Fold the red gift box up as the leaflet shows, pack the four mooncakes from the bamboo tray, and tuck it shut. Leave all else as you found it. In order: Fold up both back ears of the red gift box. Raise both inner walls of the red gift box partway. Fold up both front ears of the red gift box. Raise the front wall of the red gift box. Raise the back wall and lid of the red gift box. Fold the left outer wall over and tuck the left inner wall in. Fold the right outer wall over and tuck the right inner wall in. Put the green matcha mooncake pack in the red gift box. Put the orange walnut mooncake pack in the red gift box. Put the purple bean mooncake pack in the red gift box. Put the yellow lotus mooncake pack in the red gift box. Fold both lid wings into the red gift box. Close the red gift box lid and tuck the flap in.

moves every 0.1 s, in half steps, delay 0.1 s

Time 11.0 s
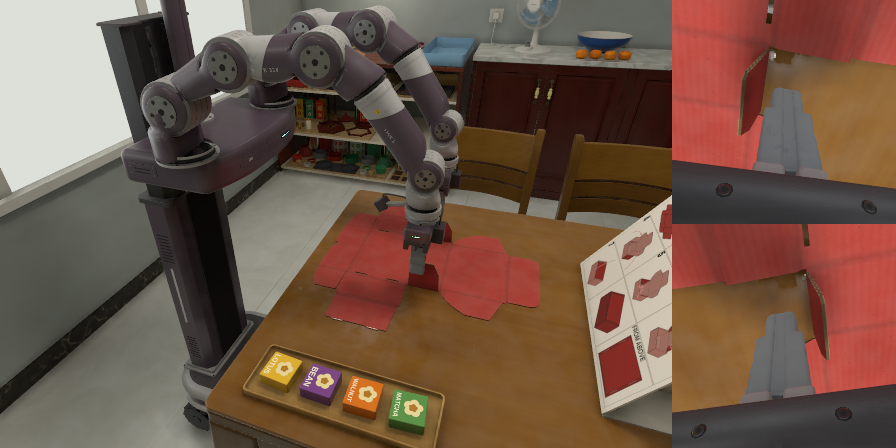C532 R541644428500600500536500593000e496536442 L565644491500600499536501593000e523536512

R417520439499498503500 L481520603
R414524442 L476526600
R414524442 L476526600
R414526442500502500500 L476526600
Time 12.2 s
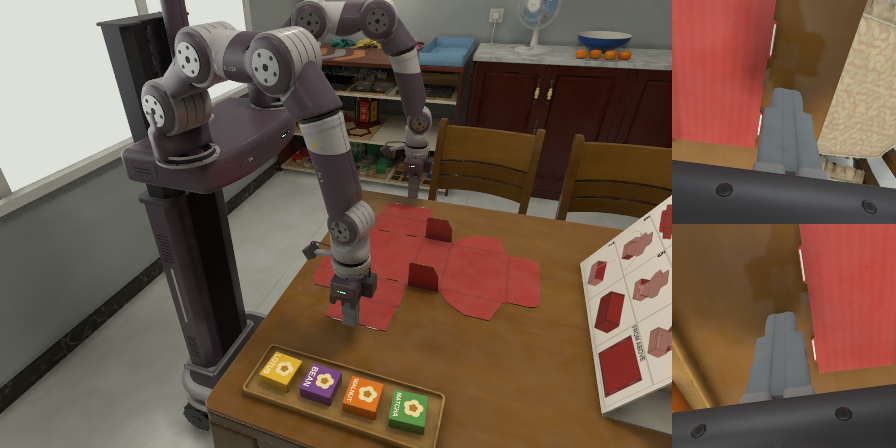C532 R507654404499600500536500593000e482534420 L557654533500600500536500593000e528533537

R505532513 L493532499
R503532512 L494530496
R500520506499500498500 L496520495
R501508508 L495508493
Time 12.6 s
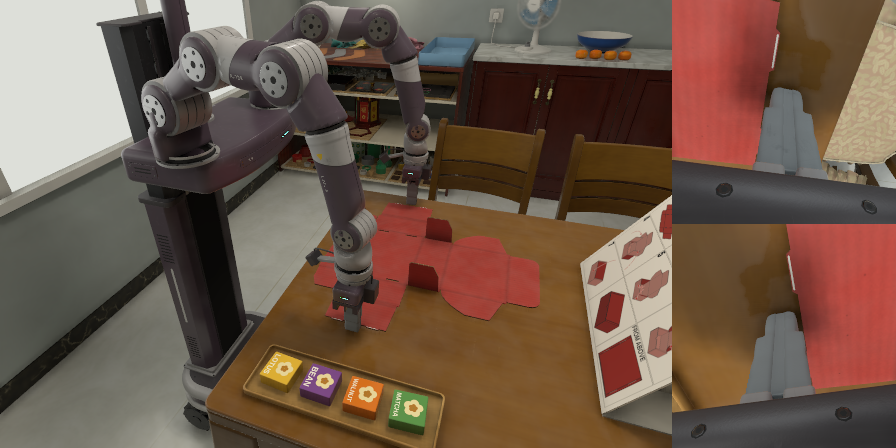C532 R508660406499600500536500593000e484538421 L556659532500600500536500593000e529538536

R502504510 L492502490
R502502510 L494500491
R502496510 L498496494
R502484510 L498482494
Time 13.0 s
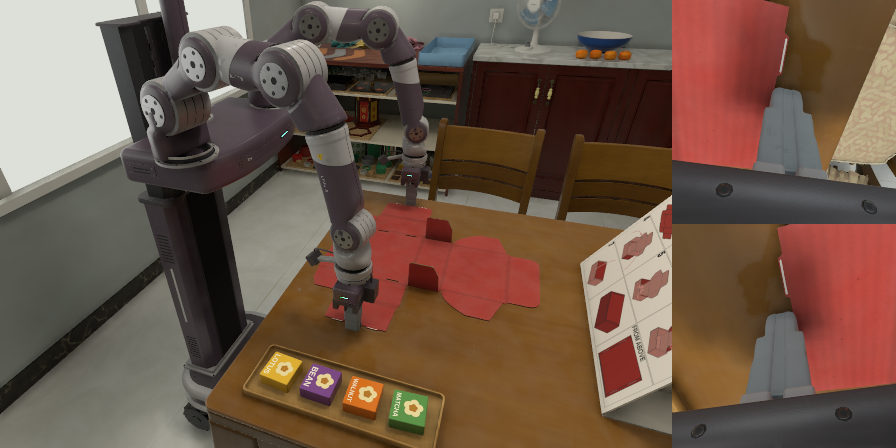C532 R508660406500600499536501593000e485539421 L555660531500600500536500593000e529539535

R500468511 L493468494
R500458515 L491458489
R502458521 L489458483
R505464522 L489462478
